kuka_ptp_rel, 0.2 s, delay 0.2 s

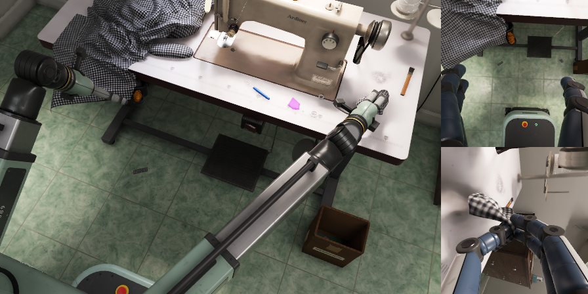R joints 25 89 272 22 -17 -23, 902 -530 856, 91 -30 -29, 27 -9 96, 0, tips 0 -9 145, 12 2 146, -12 2 146. L joints 0 114 46 0 -86 90, 589 170 922, 47 0 -88, 0 -100 0, 126, tips 0 75 145, 12 -74 147, -12 -74 147. Torso joints 436. Camera 147 -354 1716, 45 18 -87, 38 -93 0

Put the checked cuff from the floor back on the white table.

R: PTP_REL {A1 0.67, A2 -0.94, A3 -2.8, A4 18.40, A5 -2.13, A6 -19.17}
